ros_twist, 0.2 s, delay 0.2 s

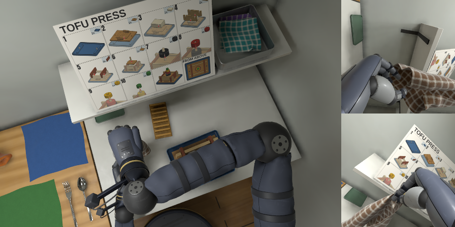R 538 -12 467, 37 -1 -93, 93 -2 37, 0, tips 5 46 124, 18 43 123, 6 47 62, -10 43 56, -22 42 51. L 524 11 226, 39 -64 66, -92 -21 34, 11, tips 15 -28 125, 15 -66 125, 6 -43 74, -10 -40 66, -22 -39 59. Base. Camera 350 -78 1180, 27 -12 -96, -38 -92 1

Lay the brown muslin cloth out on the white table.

right_twist: {linear: {x: 0.000, y: 0.000, z: 0.000}, angular: {x: 0.00, y: 0.00, z: 0.00}}
right_gripper: {position: 0.000}
right_thumb: {thumb_x: 0.000, thumb_y: 0.000, thumb_z: 0.000}
right_index: {index_x: 0.000, index_y: 0.000, index_z: 0.000}
right_middle: {middle_x: 0.000, middle_y: 0.000, middle_z: 0.000}
right_ring: {ring_x: 0.000, ring_y: 0.000, ring_z: 0.000}
right_little: {little_x: 0.000, little_y: 0.000, little_z: 0.000}
left_twist: {linear: {x: 0.011, y: -0.011, z: 0.042}, angular: {x: 0.00, y: 0.00, z: 0.00}}
left_gripper: {position: 0.011}
left_thumb: {thumb_x: 0.000, thumb_y: 0.000, thumb_z: 0.000}
left_index: {index_x: 0.000, index_y: 0.000, index_z: 0.000}
left_middle: {middle_x: 0.000, middle_y: 0.000, middle_z: 0.000}
left_ring: {ring_x: 0.000, ring_y: 0.000, ring_z: 0.000}
left_little: {little_x: 0.000, little_y: 0.000, little_z: 0.000}
cmd_vel: {linear: {x: 0.000, y: 0.000}, angular: {z: 0.00}}
